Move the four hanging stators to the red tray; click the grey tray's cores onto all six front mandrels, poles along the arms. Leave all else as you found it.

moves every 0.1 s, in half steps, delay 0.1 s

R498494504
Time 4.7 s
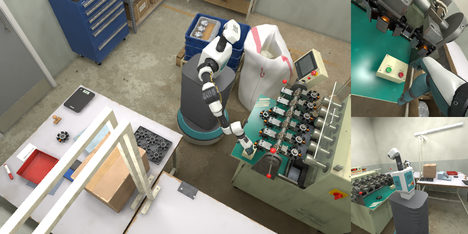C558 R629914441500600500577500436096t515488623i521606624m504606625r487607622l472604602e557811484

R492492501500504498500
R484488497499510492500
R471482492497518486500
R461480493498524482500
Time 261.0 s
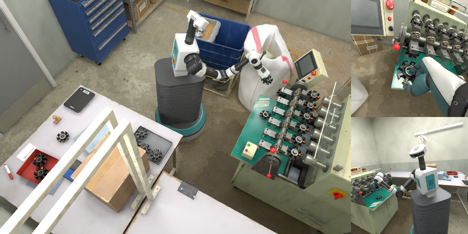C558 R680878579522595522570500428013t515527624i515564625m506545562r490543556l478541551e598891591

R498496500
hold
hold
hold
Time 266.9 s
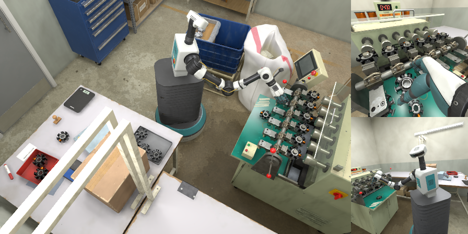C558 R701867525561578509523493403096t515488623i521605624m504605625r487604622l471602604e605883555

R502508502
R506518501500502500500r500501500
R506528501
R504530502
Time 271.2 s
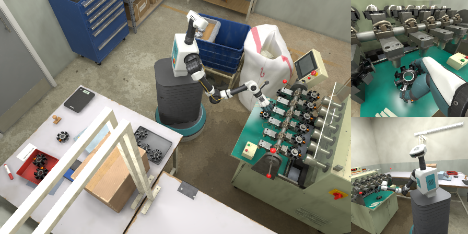C558 R689906529561579509523493403082t514503625i521601625m504597625r488594621l472595607e582907553

hold
R512494499
R528492496502498498500
R540492493
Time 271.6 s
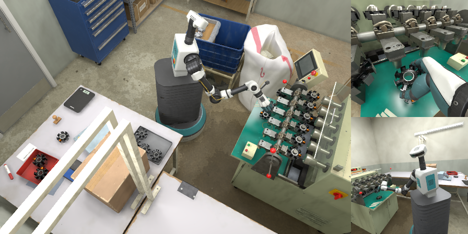C558 R692906528561579509524493403082t514503625i521601625m503597625r488594621l472595607e584905553

R544492492
R540492493502500500500
R532490495
R518486497
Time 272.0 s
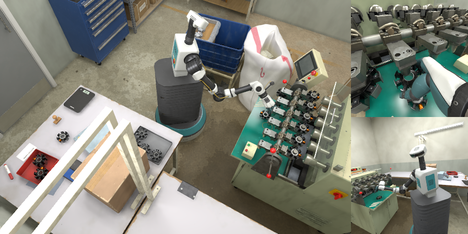C558 R701906527561578511524494403082t514503625i521601625m503597625r488594621l472595607e590900555

R506482501
R498480502
R496480502
R496480500
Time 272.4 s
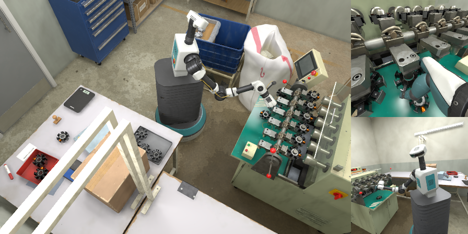C558 R702904526561578511524494403082t514503625i521601625m503597625r488594621l472595607e592899555

R498480500
hold
R496488500
hold
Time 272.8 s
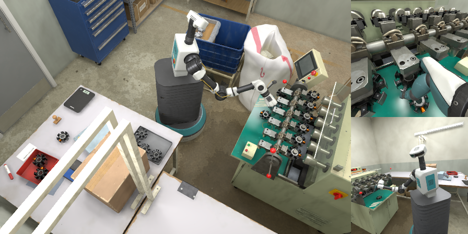C558 R702902526561578511524494403082t514502625i521601625m503597625r488594621l472595607e592899555

hold
hold
R498482500
R498470500
R496458500
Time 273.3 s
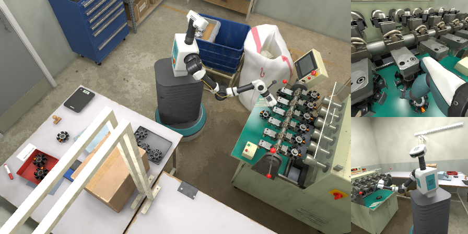C558 R702901526561578511524494403082t514502625i520601625m503597625r488594621l472595607e593898555

R496454500
R496458500500500502500
R496462500502500504500
R498464500504500506500
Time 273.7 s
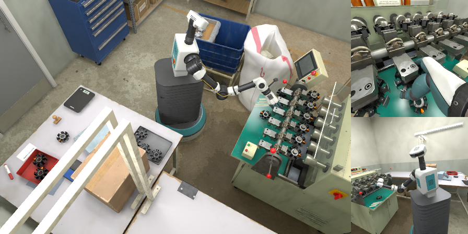C558 R702895527560579511524495403082t514502625i520601625m503597625r488594621l472595607e595895555

R496458500504500504500t508559484i499471503m501476498
R494458501t508559483i500468503m501479498
Rt508553489i500473504m501481499r500493500
Rt507544493i501478504m501483499r500494500
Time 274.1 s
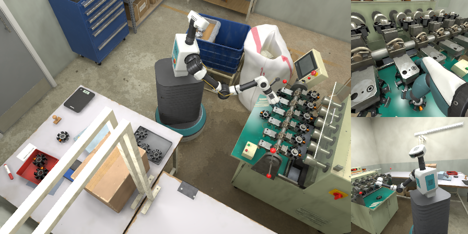C558 R702894527557581513524498403082t510503624i520601625m503598625r488594621l472595607e597894555

Rt506535496i501482503m501486499r500495500
Rt506526499i501486504m501488500r500498500
hold
Rt507545493i499479503m502483499r501495501
